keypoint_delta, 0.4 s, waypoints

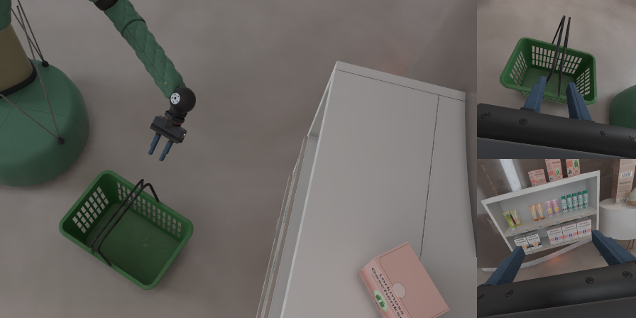R -607 1095 412, 93 11 -36, -36 -2 -93, 110. L -170 1714 783, -41 59 -70, -86 1 51, 34. Camera 2193, 6 91 41, 100 -6 0

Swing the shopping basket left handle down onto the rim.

R500500500500500500500500500 L487568480501512511500512509
